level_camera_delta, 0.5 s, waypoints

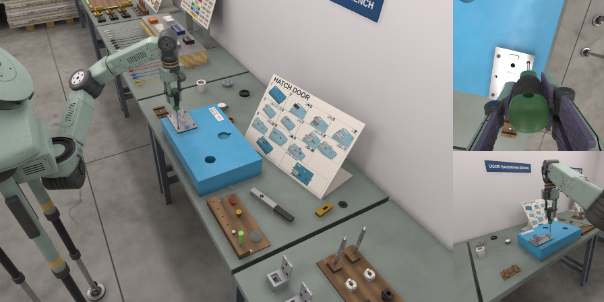R -212 783 1196, 0 100 -1, -77 0 -63, 30. Base. Camera 1042, 0 67 74, 100 0 0

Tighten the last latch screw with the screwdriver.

R499499499500546500471 B500500500
